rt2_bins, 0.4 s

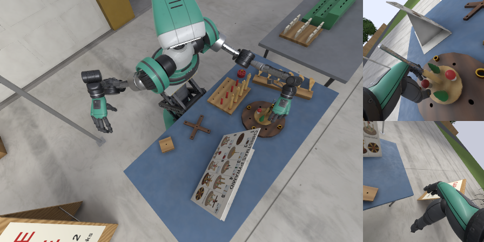R 111 -508 1075, 0 0 -100, 67 -74 0, 96, tips 15 -12 123, 21 106 124, 4 106 125, -13 107 122, -28 104 102. L 644 151 841, 3 -3 -100, -28 96 -4, 33, tips 15 -22 124, 24 -71 125, 6 -70 125, -10 -42 59, -22 -41 54. Base. Camera 686 -471 1744, -41 24 -88, 70 70 -13

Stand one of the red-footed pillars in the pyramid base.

0 128 128 128 128 128 128 0 128 128 128 128 128 128 128 128 128 128 128 128 128 128 128 128 128 142 128 128 128 160 128 128 128 128 128 128 129 127 128 128 128 131 129 129 132 128 128 128
